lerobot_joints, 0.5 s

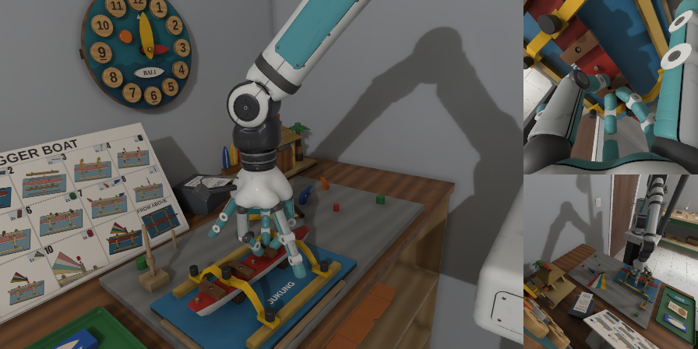R joints -24 22 115 0 43 114, 493 192 98, 0 0 -100, 0 -100 0, 15, tips 0 -16 147, 102 -33 139, 9 12 146, -9 12 146, -101 -32 140. Torso joints 661. Base. Camera 119 589 432, 64 -69 -35, -75 -66 -6
{"j1.pos": -23.8, "j2.pos": 22.0, "j3.pos": 115.1, "j4.pos": -0.2, "j5.pos": 42.9, "j6.pos": 114.0, "grip.pos": 9, "thumb_x.pos": 0.0, "thumb_y.pos": -15.6, "thumb_z.pos": 146.6, "index_x.pos": 101.6, "index_y.pos": -32.8, "index_z.pos": 138.9, "middle_x.pos": 9.5, "middle_y.pos": 11.9, "middle_z.pos": 146.3, "ring_x.pos": -9.5, "ring_y.pos": 12.4, "ring_z.pos": 146.3, "little_x.pos": -100.7, "little_y.pos": -32.2, "little_z.pos": 139.5, "t1.pos": 660.5, "forward.pos": 0.0, "left.pos": 0.0, "turn_left.pos": 0.0}

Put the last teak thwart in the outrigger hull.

{"j1.pos": -23.9, "j2.pos": 22.7, "j3.pos": 115.2, "j4.pos": -0.2, "j5.pos": 42.2, "j6.pos": 114.0, "grip.pos": 0, "thumb_x.pos": 0.0, "thumb_y.pos": -12.2, "thumb_z.pos": 145.2, "index_x.pos": 102.3, "index_y.pos": -33.0, "index_z.pos": 137.9, "middle_x.pos": 9.1, "middle_y.pos": 9.8, "middle_z.pos": 144.8, "ring_x.pos": -8.9, "ring_y.pos": 10.4, "ring_z.pos": 144.8, "little_x.pos": -100.6, "little_y.pos": -32.1, "little_z.pos": 139.6, "t1.pos": 660.5, "forward.pos": 0.0, "left.pos": 0.0, "turn_left.pos": 0.0}
